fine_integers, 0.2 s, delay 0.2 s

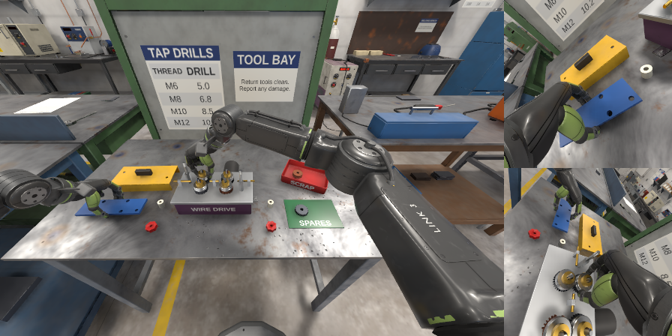R 522 164 945, 0 0 -100, 34 94 0, 20, tips 15 22 124, 15 71 125, 7 45 62, -10 43 56, -22 42 51. L 449 456 870, 1 -1 -100, -100 -2 -1, 52, tips 15 -13 124, 24 -80 125, 6 -80 126, -10 -43 56, -22 -41 51. Base. Head 0 40. Camera 108 4 1318, 76 0 -64, 0 -100 0
52155,16450,94518,5380,30915,50,2041,1452,2248,12418,1480,7056,12515,671,4521,6249,-1043,4257,5609,-2184,4168,5108,44864,45601,87010,-22388,22032,-148,5205,1518,-1300,12401,2363,-8006,12502,638,-8004,12559,-1036,-4292,5565,-2197,-4131,5076,0,0,0,2,6983

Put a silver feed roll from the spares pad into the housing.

52138,16448,94248,5380,30915,55,562,1686,4753,11705,1871,4525,11733,673,4498,6312,-1067,4242,5601,-2111,4085,5181,44859,45607,87080,-22388,22028,-147,3723,1754,-4302,11698,2188,-6510,12235,613,-6336,12153,-1050,-4318,5520,-2156,-4129,5085,11,1,1,5,6981
